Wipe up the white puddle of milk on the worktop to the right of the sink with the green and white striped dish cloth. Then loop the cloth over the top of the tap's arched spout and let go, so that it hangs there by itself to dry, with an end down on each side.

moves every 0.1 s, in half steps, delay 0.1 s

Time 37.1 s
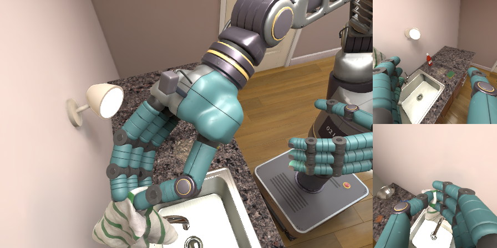C554 R475598288439549438429500570000t500482732i537505733m500510736r463501733e616572411 L579639344420534550557517580202t500620732i537383734m500383734r463383734e732546341

R500614496509498491500
R500618504511500487500
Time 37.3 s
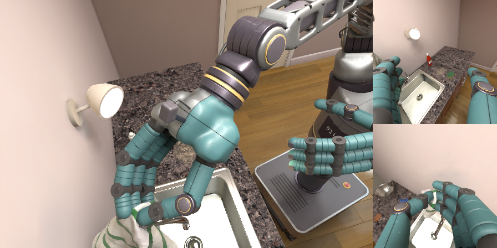C554 R474608285440550438428499570000t500482732i537505733m500510736r463501733e614574408 L578639344420534550557517580202t500620732i537383734m500383734r463383734e732546342

R501618507512500486500
R497608519511500487500
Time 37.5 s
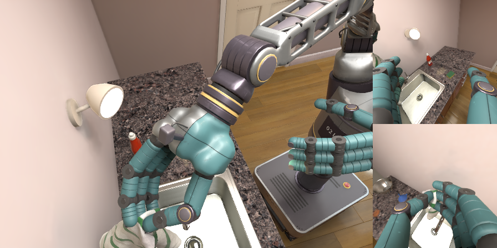C554 R474620285442555440428500569000t500482732i537505733m500510736r463501733e613577406 L579639344420534550557517580202t500620732i537383734m500383734r463383734e732546342

R493592537510502489500
R488566556509504491500
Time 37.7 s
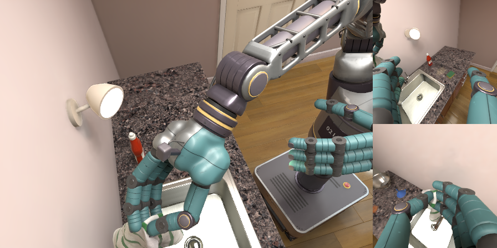C554 R474635286445561443428500570000t500482732i537505733m500510736r463501733e611579405 L578639344420534550557517580202t500620732i537383734m500383734r463383734e732546342

R486544569508504493500
R484530577505504494500
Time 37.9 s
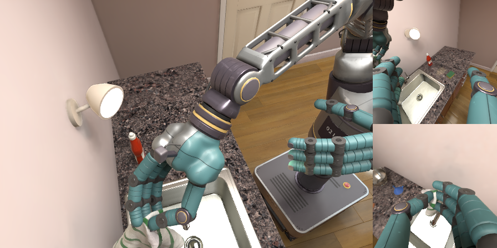C554 R472641292445564446429500571000t500482732i537505733m500510736r463501733e610579406 L578639344420534550558517580202t500620732i537383734m500383734r463383734e732546341

R482528581504504496500
R481530578504506496500
